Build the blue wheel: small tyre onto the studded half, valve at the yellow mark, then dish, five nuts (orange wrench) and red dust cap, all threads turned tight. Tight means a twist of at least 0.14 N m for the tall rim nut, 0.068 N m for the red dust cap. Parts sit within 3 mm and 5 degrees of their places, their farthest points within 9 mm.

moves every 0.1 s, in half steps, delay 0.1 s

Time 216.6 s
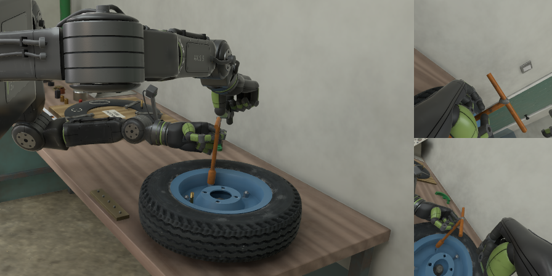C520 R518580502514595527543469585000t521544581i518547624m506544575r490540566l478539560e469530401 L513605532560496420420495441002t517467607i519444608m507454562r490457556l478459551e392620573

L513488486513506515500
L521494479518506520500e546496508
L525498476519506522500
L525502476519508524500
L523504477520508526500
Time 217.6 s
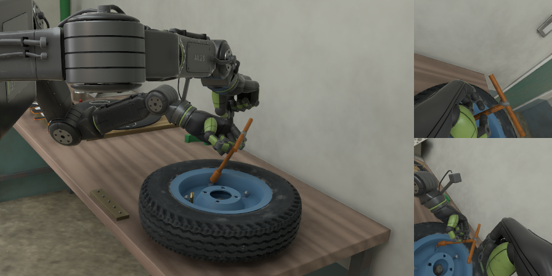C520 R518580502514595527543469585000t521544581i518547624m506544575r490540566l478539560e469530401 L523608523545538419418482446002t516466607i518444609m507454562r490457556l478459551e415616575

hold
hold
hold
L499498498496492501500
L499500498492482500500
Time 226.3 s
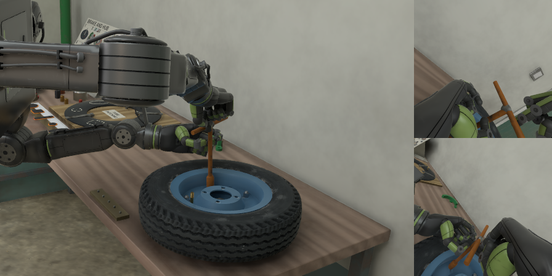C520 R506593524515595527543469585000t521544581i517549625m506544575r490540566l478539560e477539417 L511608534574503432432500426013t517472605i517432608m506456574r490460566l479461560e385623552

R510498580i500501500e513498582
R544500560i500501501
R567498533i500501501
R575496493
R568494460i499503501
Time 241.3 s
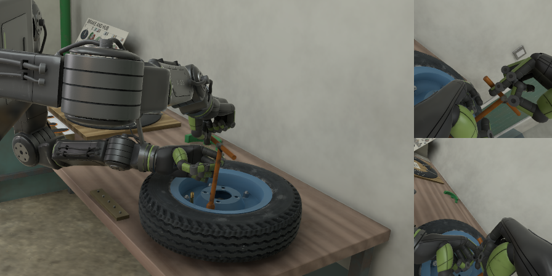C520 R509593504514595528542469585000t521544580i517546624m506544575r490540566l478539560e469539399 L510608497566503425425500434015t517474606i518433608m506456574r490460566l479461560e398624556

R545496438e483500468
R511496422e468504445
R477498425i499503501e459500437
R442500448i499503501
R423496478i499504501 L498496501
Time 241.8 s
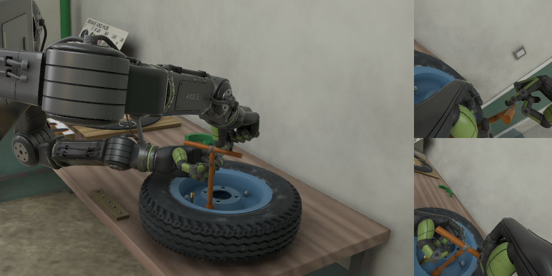C520 R517593488514595528543469585000t521544580i517547624m506544575r490540566l478539560e464537391 L510608497566503425425500434015t517474606i518433608m506456574r490460566l479461560e398624556

R420498518i500502501
R434498552
R465498574501498502500
R500498581i499500500 Lt500501501
R536498569i500499500
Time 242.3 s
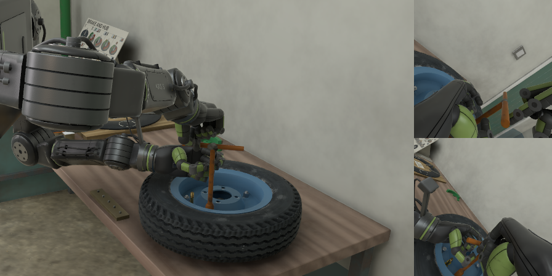C520 R501593494514595528543469585000t521544581i517549625m506544575r490540566l478539560e463538390 L509608497566503425425500434014t517474606i518433608m506456574r490460566l479461560e398623556

R560500543i500499500e531478558
R573498507e517470537
R572496474e502484508
R548496443
R520498422499502498500
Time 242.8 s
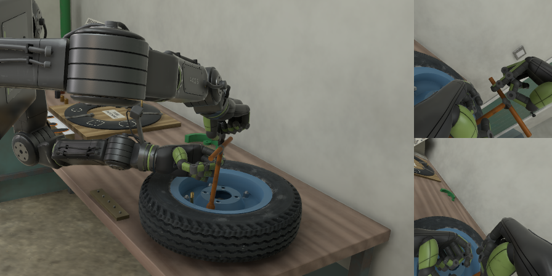C520 R516593501513595528542469585000t521544581i517547624m506544575r490540566l478539560e470534401 L510608497566503425425500434015t517474607i518433608m506456574r490460566l479461560e398623556

R481498424i500502501
R448498440
R426496473e468482461
R419498508e485482485
R432498546501498502500i500498499e510502514
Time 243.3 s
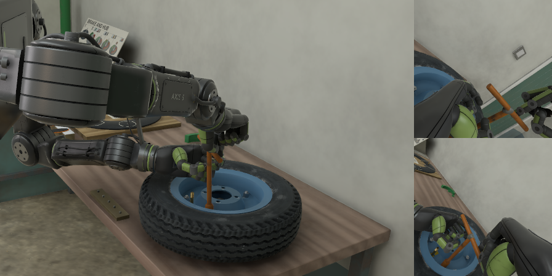C520 R510593485515595528543469585000t521544581i517551625m506544575r490540566l478539560e460535387 L510608497566503425425500434014t517473606i518433608m506456574r490460566l479461560e398623556

R455500569i500498499e528516534
R493498579i500498499
R527498573i500501501
R555498549
R572498519i499502501
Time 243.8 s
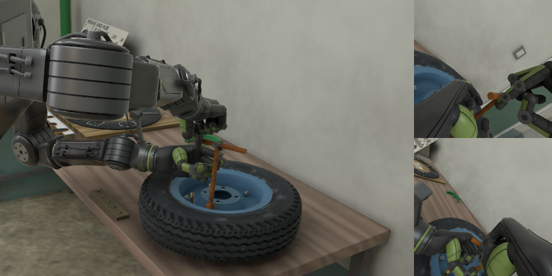C520 R504593501514595528543469585000t521544581i518546624m506544575r490540566l478539560e467537396 L510608497566503425425500434015t517474606i518433608m506456574r490460566l479461560e398624556

R571496480
R558496448
R527496426499502498500
R490498422
R452498439
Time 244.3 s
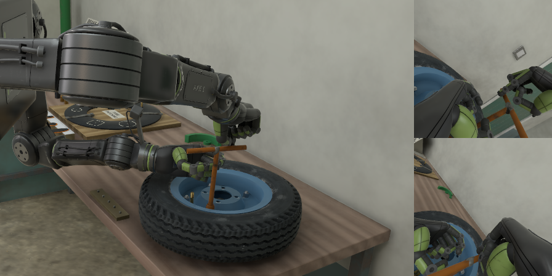C520 R519593494514595528543469585000t521544581i517548625m506544575r490540566l478539560e467535397 L510608497566503425425500434015t517474607i518433608m506456574r490460566l479461560e398624556

R428498464e465480456
R419498500i500498499e479476479
R423498536501498502500e500496500
R446500567
R478498585i500499500
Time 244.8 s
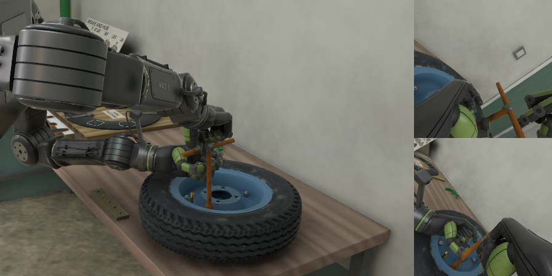C520 R503593488514595528543469585000t521544581i517547624m506544575r490540566l478539560e460533387 L509608497566503425425500434014t517473606i518433608m506456574r490460566l479461560e398623557

R521498583
R554498572
R570498541i500502501
R569498508499500498500i499503501e513466540
R558496484e502472516
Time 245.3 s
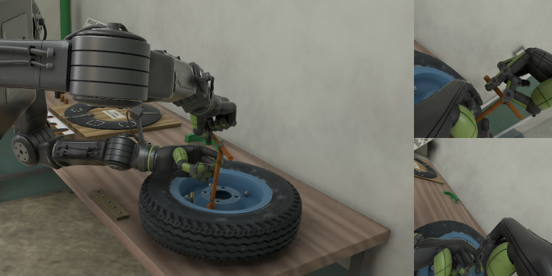C520 R510593506513595528543469585000t521544580i517546624m506544575r490540566l478539560e471534403 L510608497566503425425500434015t517474607i518433608m506456574r490460566l479461560e398623556

R540496478i499503501e501496502
R520498484e498504494
Re499502498
hold
hold
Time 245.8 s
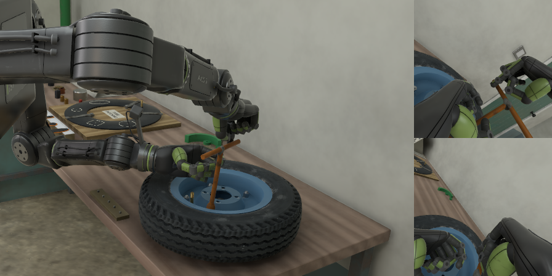C520 R519593503514595528542469585000t521544581i517548625m506544575r490540566l478539560e471531405 L510608497566503425425500434015t517474607i518433608m506456574r490460566l479461560e398623556

hold
hold
L499498498
hold
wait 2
R504498493
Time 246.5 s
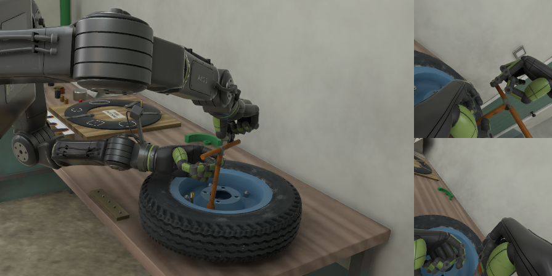C520 R519593503514595528542469585000t521544581i517548625m506544575r490540566l478539560e471531405 L510608497566503425425500434015t517474607i518433608m506456574r490460566l479461560e398623556

R508498485
R508498485
Ri500501500
hold
hold
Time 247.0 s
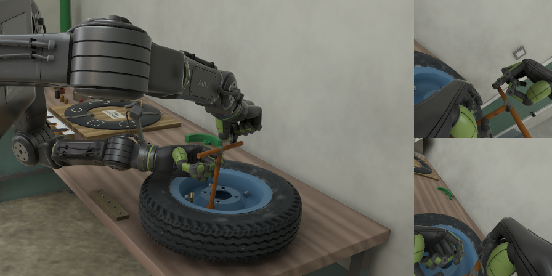C520 R520593501514595528542469585000t521544581i517549625m506544575r490540566l478539560e471533403 L510608497566503425425500434015t517474607i518433608m506456574r490460566l479461560e398623556

R497498503i499503501 L501498496497500497500
R492498508 L501498489495500495500
R489498511 L501500487495500495500
R488498510 L501498489495500495500t500495500i500505500
R488496510i500498500
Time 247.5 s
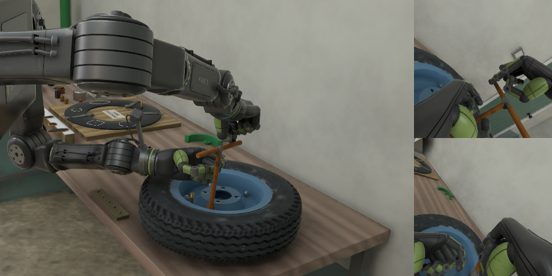C520 R520593503514595528542469585000t521544581i517552626m506544575r490540566l478539560e471532405 L510608495566499425425500434015t517474607i518433608m506456574r490460566l479461560e397624552

R486498510i501496499 Lt501496500i501505500
R486498510 Lt501498500i501505500
R488498508 Lt501498500i501505500
R488498508 Lt500498500i500505500
R486494508e500486506 Lt499497500i500505500
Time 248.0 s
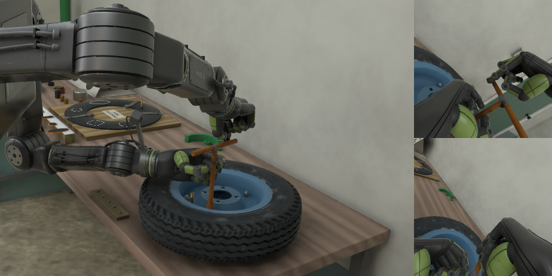C520 R517593505514595528542469585000t521544581i517548625m506544575r490540566l478539560e471530406 L511608494566497425425500434005t518468607i519441608m506456574r490460566l479461560e396624549

R476474511 Lt500496500i501505500
R470452511 L498498501t500500499i500501499
R473434501 Lt500498498i500503498m500500499r500500499l500500499
R482430486498502501500 Lt501496497i501505496m500500497r500500497l501500497
R486454452497504503500 Lt501494497
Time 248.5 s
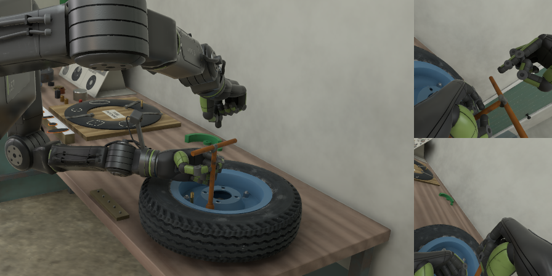C520 R512582506514595528543469585000t521544581i518548625m506544575r490540566l478539560e470524405 L511608494566497425425500434002t518467606i518444608m507456573r490460565l479461559e396624549

R485484419493506504500e462490438 Li501506496m500500497r500500497l501499497
R484502400491508507500e455498428 Lt500494497i501507496m500500497r500500497l501499497
R483504397491508507500 Lt500494498m500500497r500500497
R484506399491508505500 Lt500495498m500500497r500500497l500500498
R484506407491508505500 Lm500500497r500500497l500500498
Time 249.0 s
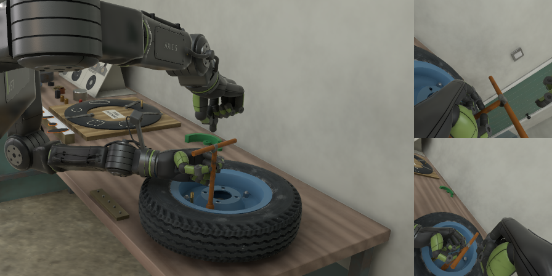C520 R508579483511597521549476584000t521544581i518548625m506544575r490540566l478539560e459521389 L511608494566497425425500434001t518466606i518444608m507456569r490460561l480460555e396624549

R488502443
R495498481497502503500 Lm500500497r500499498l500499498
hold
hold
Li502508496m500499498r499499499l500499499
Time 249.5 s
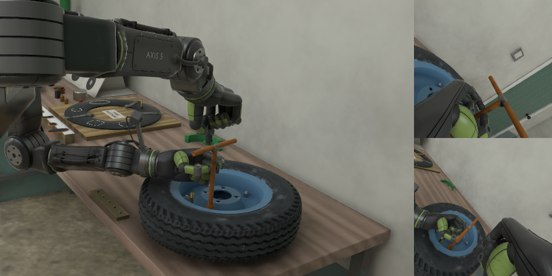C520 R506580472510598517553480583000t521544581i518548625m506544575r490540566l478539560e451524380 L511608494566497425425500434001t518466606i518444608m507456564r491459558l479459552e396624549

hold
hold
R498498501 L496498501r500499499
hold
hold
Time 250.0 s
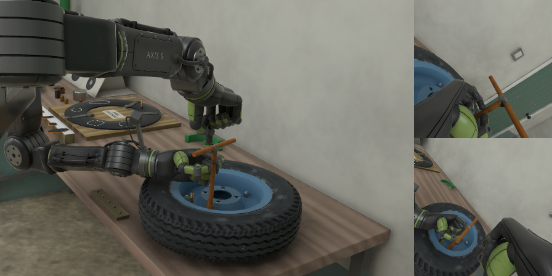C520 R506580472510598517553480583000t521544581i518548625m506544575r490540566l478539560e451524380 L510608494566497425425500434001t518466606i520444608m507455563r490458556l478459551e396624549

hold
R492500458496504501500e472504475 L499494502498500501500
R486504415493508504500e445514451 L499490504496500501500
R481504397493508504500e435524446 L497480503
R481504397491508505500e434526450 L496472501
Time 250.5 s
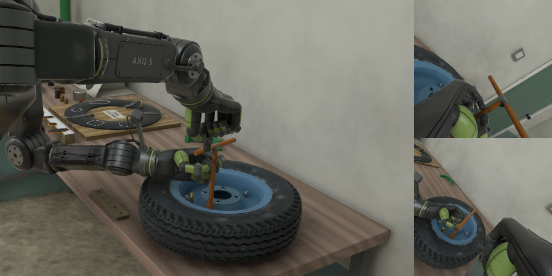C520 R505581460508599514556484581000t521544581i518548625m506544575r490540566l478539560e445525375 L511607495566497425425498434001t517466606i520444609m507455563r490458556l478459551e396624550

R484504399489508505500e439528459 L499466502
R484506400490508507500e440530465 L499460502
R484504400491508507500e437528468 L499452502
R484504399491508505500 L499452502
R485504402491508505500 L496468501
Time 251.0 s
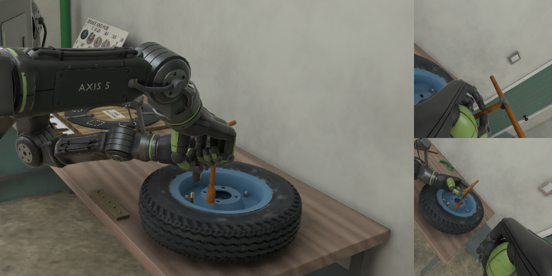C520 R500583432504600506562493578000t521544581i518548625m506544575r490540566l478539560e427533364 L511597495566496425425498434001t517466606i520444609m507455563r490458556l478459551e401623554

R485506411491508505500
R489510432493506504500 Lt502495498r500499499
R492516458495504504500
R497520480
R497520497
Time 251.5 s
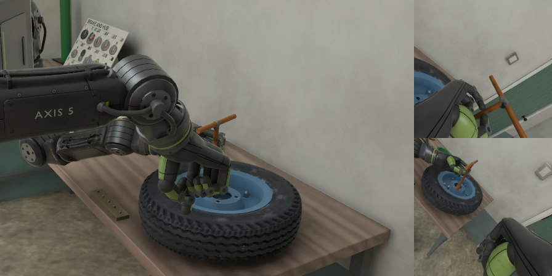C520 R497587413500600501567499575000t521544581i518548625m506544575r490540566l478539560e416540360 L511595495566496425425498434001t518466607i520444608m507455563r490457556l478459551e403623555

R499512502
hold
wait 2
R497498503 L498496501
hold
R497498505
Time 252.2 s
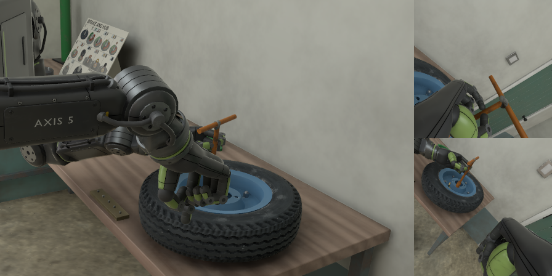C520 R497589413500600500567500575000t521544581i518548625m506544575r490540566l478539560e416541360 L511595494566496425425498434001t518466607i520444608m507455563r490457556l478459551e403623555

hold
hold
hold
L490480544508504508500e523484575
L482466584519508515500e537462639
L477466604524510518500e533442661
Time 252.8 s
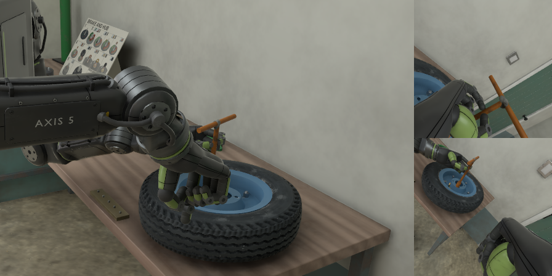C520 R497589413500600501567499575000t521544581i518548625m506544575r490540566l478539560e416541360 L510594497566499425425498434001t518466607i520444608m507455563r490457556l478459551e405622561

L475478605523510516500e517428649
L477486604523508516500e502414641
L479490602523508516500e489400632
L479490603523508516500e479382624
L477494604522508519500e469368613
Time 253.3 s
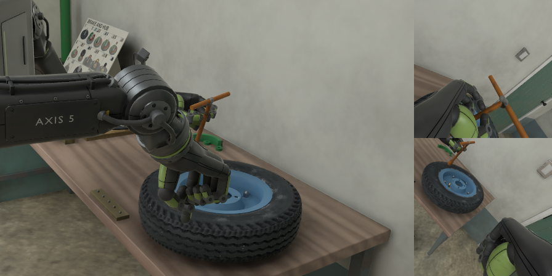C520 R497589413500600500567499575000t521544581i518548625m506544575r490540566l478539560e416541360 L505590525558525422420499440001t518466607i520445608m507455563r490457556l478459551e408602600

L479494603521508517500e463356598
L480494605521508517500t502494497
L482498599521508517500
L484504590524508518500
L485514579524508518500
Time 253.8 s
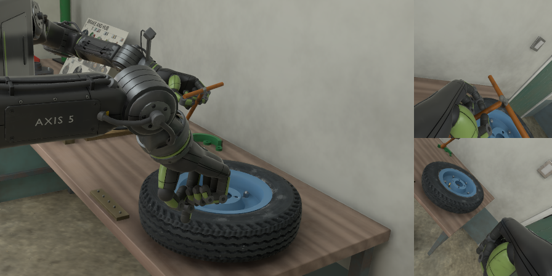C520 R497589414500600500567500575000t521544581i518548625m506544575r490540566l478539560e416541360 L500590552546549426416498447001t519466607i520445608m507455563r490457556l478459551e399564624

L486518568521508517500
L489526555521510517500
L490534546521510517500
L493542533521508517500
L494550523524508518500
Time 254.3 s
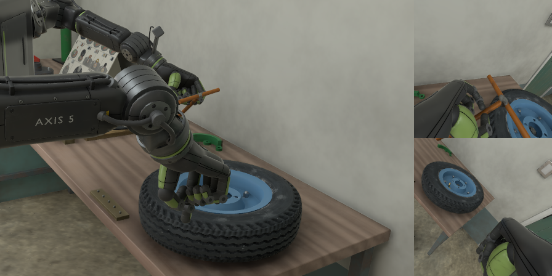C520 R497589413500600500567500575000t521544581i518548625m506544575r490540566l478539560e416541360 L497597570531569435412494453001t519466607i520445608m507455563r490457556l478459551e395548626

L496556516523510516500
L497556513523510516500
L497558511521508517500
L499558511521508517500
L499558511523508516500
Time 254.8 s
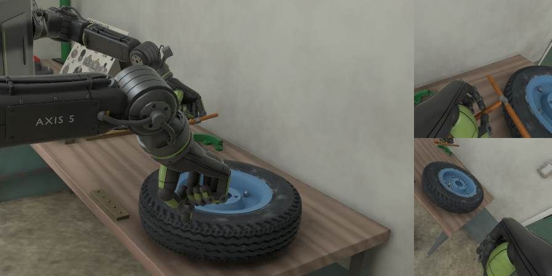C520 R497589414500600500567500575000t521544581i518548625m506544575r490540566l478539560e416541360 L496613576514585449410489458001t519466607i520445608m507455563r490457556l478459551e399559625

L499558511523508516500
L499558513523508516500
L499560513523508516500
L499558511521508517500
L499560511521508517500
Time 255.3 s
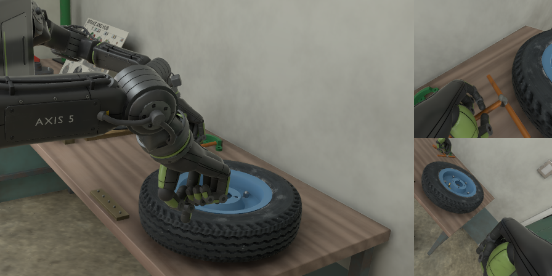C520 R497589413500600500567500575000t521544581i518548625m506544575r490540566l478539560e416541360 L495631580496595468409484462001t519466607i520445608m507455563r490457556l478459551e406571621

L499560511523510516500
L497558511521508515500
L498540509513504509500
L499522504
L498514501
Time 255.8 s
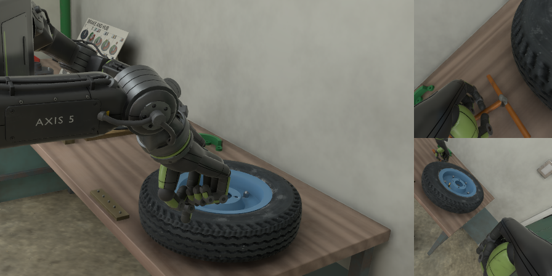C520 R497589413500600500567500575000t521544581i518548625m506544575r490540566l478539560e416541360 L495646583481597485409477465001t519466607i520445608m507455563r490457556l478459551e413580615

L498512499e504500499
L498512499
L501510502
L498508501
hold
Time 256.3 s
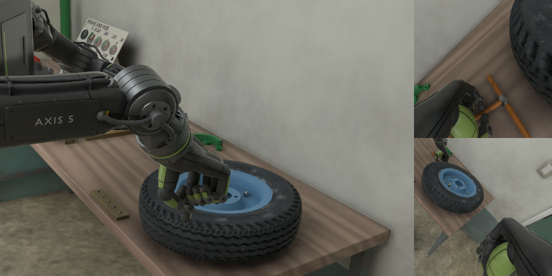C520 R497589413500600500567500575000t521544581i518548625m506544575r490540566l478539560e416541360 L495651583481597486409478465001t519466607i520445608m507455563r490457556l478459551e414581615

hold
hold
Lt501497499i500504498
Lt500500499i500501500
Lt500502500i500498500
L498498501t500505501i500496499
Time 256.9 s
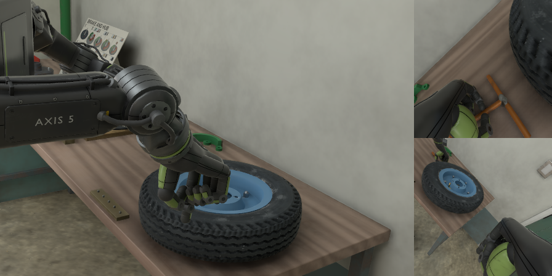C520 R497589413500600500567500575000t521544581i518548625m506544575r490540566l478539560e416541360 L494651583481597486409478465002t519467607i519444609m507455563r490457556l478459551e413581615

L498498501t499510501i499488499m500501503r500501502l500501501
Lt499505500m500501507r500502506l501503503
Lt498501499i498494500m500502507r500501504l500502505
Lm500501507r500503504
L498492501m500500505r500501505l500500502
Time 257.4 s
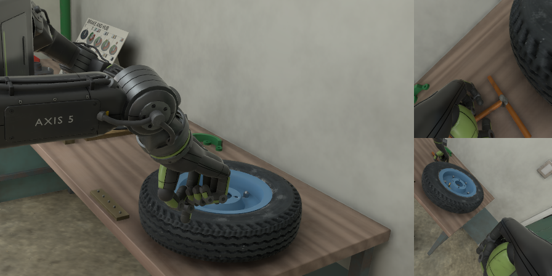C520 R497589413500600500567500575000t521544581i518548625m506544575r490540566l478539560e416541360 L494651583482597486409478465014t518474607i518433608m507457569r490459560l479461554e413581615

L498482501l500499503
L498466501
L498454501r500500502
L498446501r500500501l501500501
L498442499
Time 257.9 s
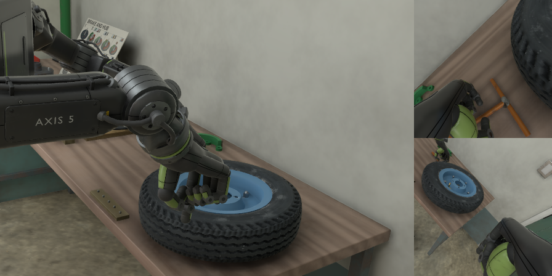C520 R497589413500600500567500575000t521544581i518548625m506544575r490540566l478539560e416541360 L495645583482597486409478465013t517473607i517433608m507457574r490460565l478460558e413578616

L496454501
L498476501l500501501
hold
hold
hold
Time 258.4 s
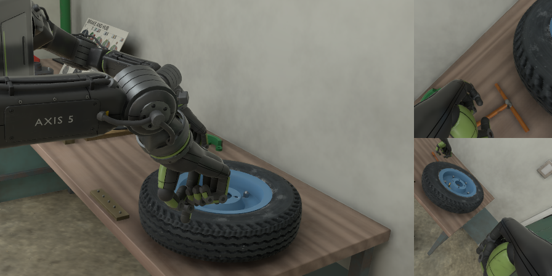C520 R497589413500600500567500575000t521544581i518548625m506544575r490540566l478539560e416541360 L495636583482597486409478465013t517473607i517433608m507457574r490460566l479461559e413575617

hold
L496464499501508498500
L496428499502516493500
L496412501502520491500
L497416503502520491500
L498426515502518491500
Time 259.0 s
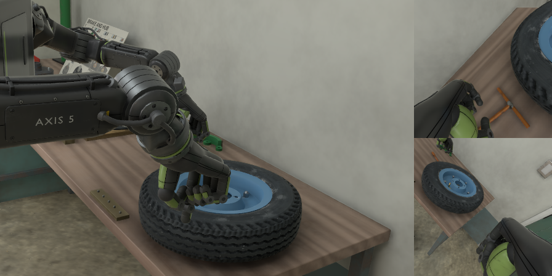C520 R497589413500600500567500575000t521544581i518548625m506544575r490540566l478539560e416541360 L495624583484598489405482473013t517473607i517433608m507457574r490460566l479461559e411570620

L500438531502518491500
L505454555502518493500
L509470574502518493500
L512480588502518491500
L513486596502518491500
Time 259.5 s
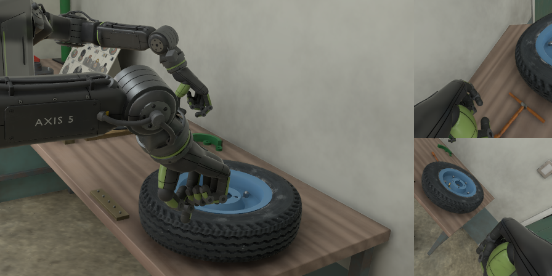C520 R497589413500600500567500575000t521544581i518548625m506544575r490540566l478539560e416541360 L496610594490599493401489490013t517473607i517433608m507457574r490460566l479461559e406560624

L512488601504520493500
L512490601504520493500
L514488600504518491500
L514486600504518491500
L513488598506520492500
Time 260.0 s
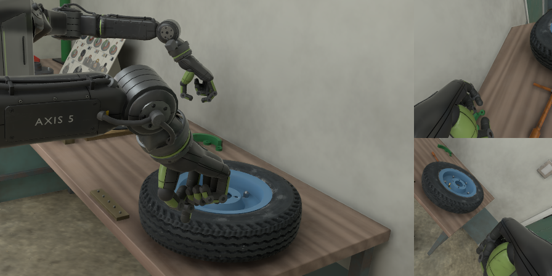C520 R497589414500600500567500575000t521544581i518548625m506544575r490540566l478539560e416541360 L500607621496600497400496506013t517473607i517433608m507457574r490460566l479461559e403557625

L511488590506518492500
L506492557503512495500
L501496518
hold
L498498499502500499500
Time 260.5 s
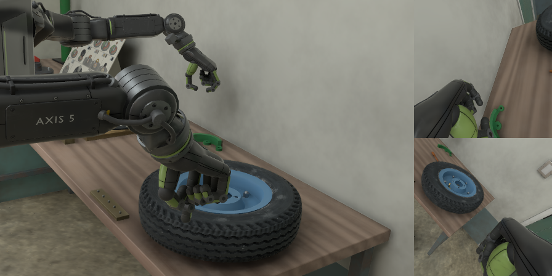C520 R497589414500600500567500575000t521544581i518548625m506544575r490540566l478539560e416541360 L503606639500600499402500519013t517473607i517433608m507457574r490460566l479461559e409560623

hold
L498498499
hold
Lt500503504i499496506m499500505
Lt501513514i500484515m498495523
Lt502525517i501470516m498473543
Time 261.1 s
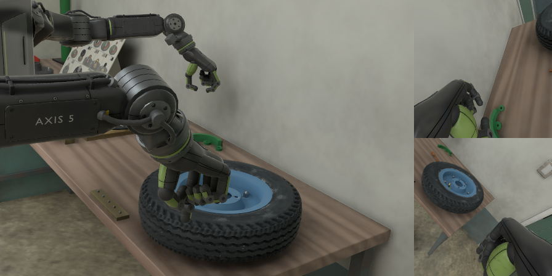C520 R497589414500600500567500575000t521544581i518548625m506544575r490540566l478539560e416541360 L503606639500600500402500519014t517473607i517432610m506457575r490460566l479461559e409560623

Lt499529512i506470509m500448544
Lt499527504i503483502m502448528
Lt497516499i504493499m501462508
Li503496499m501482500
hold
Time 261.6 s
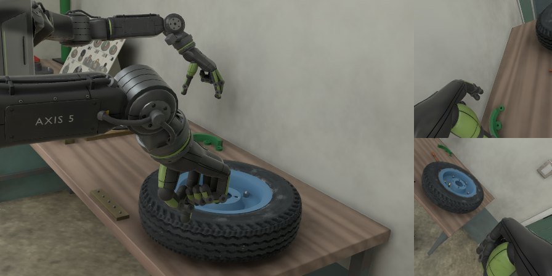C520 R497589414500600500567500575000t521544581i518548625m506544575r490540566l478539560e416541360 L503606639500600500402500519096t517510624i521397625m506402626r490460566l479461559e409560623

hold
B500501501
B500507508
B499517519
B498528531
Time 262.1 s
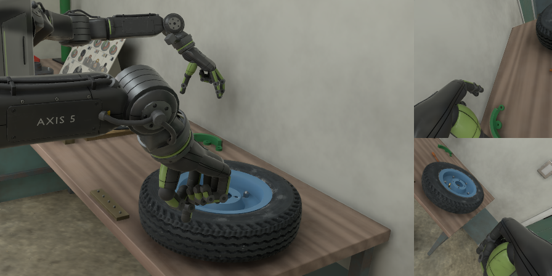C520 R498589415500600501566499575000t521544581i518548625m506544575r490540566l478539560e417541361 L502606640500600500402500518096t515512623i524394624m506394625r490460566l479461559e408560624

B497538541
B496546550
B495553558
B494557563
B494559566
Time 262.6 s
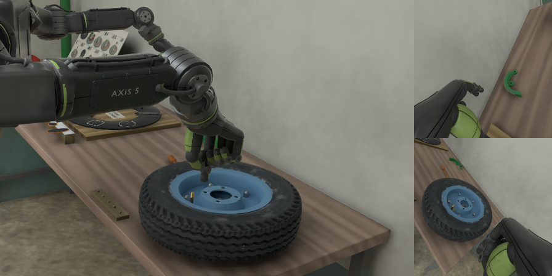C520 R505589455500600500553500585000t521544581i518548625m506544575r490540566l478539560e434541388 L473606678500600500400500502096t515512623i524394624m506394625r490460566l479461559e382560646

B494559566
B494558565
B495554560
B496549555
B496541546
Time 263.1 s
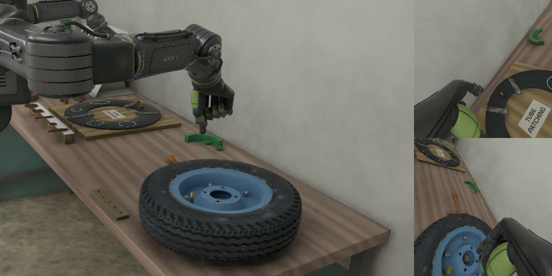C520 R503589515500600500531500595000t521544581i518548625m506544575r490540566l478539560e450541433 L419606724500600500402500478096t515512623i524394624m506394625r490460566l479461559e338560671

B497533537
B498523525
B500512513
hold
hold
